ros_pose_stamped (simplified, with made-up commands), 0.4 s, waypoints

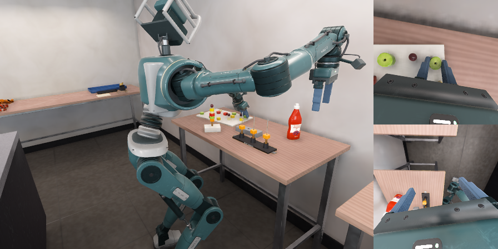R 468 -408 306, 0 0 -100, -87 -50 0, 110. L 617 319 32, 49 9 -86, 18 -98 0, 29. Base. Camera -161 -979 518, 24 91 -34, 96 -28 -6
right_pose: {position: {x: 0.4679, y: -0.4084, z: 0.3063}, orientation: {x: -0.865, y: 0.501, z: 0.001, w: 0.001}}
right_gripper: {position: 0.1100}
left_pose: {position: {x: 0.6166, y: 0.3189, z: 0.0324}, orientation: {x: -0.962, y: -0.088, z: -0.259, w: 0.022}}
left_gripper: {position: 0.0286}
base: {forward: 0.0000, left: 0.0000, turn_left: 0.000}

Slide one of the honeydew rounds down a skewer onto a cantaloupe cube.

right_pose: {position: {x: 0.4678, y: -0.4085, z: 0.3063}, orientation: {x: -0.865, y: 0.501, z: 0.001, w: 0.001}}
left_pose: {position: {x: 0.5760, y: 0.1944, z: 0.0964}, orientation: {x: -0.962, y: -0.096, z: -0.256, w: 0.025}}
left_gripper: {position: 0.0275}
base: {forward: -0.0001, left: 0.0000, turn_left: 0.000}
